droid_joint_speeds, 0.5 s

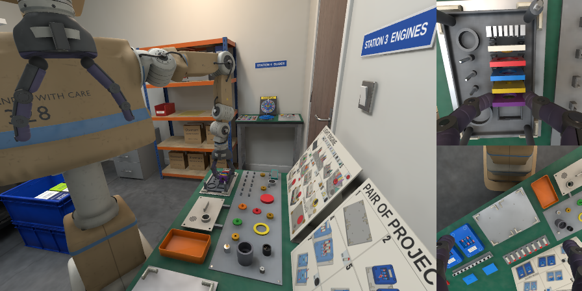R joints 134 -10 -91 85 -84 44 98, 284 10 1228, 0 0 -100, 0 100 0, 126, tips 0 -74 146, 0 74 147. L joints 38 98 -118 116 -10 -20 -57, 42 513 824, 0 0 -100, 84 54 0, 30, tips 0 23 146, 0 -24 146. Torso joints 604. Base. Camera 674 -28 1287, -72 60 -34, 66 75 -7

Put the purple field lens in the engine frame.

[0.00, 0.00, 0.00, 0.00, 0.00, 0.00, 0.00, 0.00, 0.000, 0.000, 0.000, 0.000, 0.000, 0.000, -0.01, -0.01, 0.00, -0.01, 0.01, 0.00, 0.00, 0.88, 0.000, 0.000, 0.000, 0.000, 0.000, 0.000, 0.000, 0.000, 0.000, 0.000]
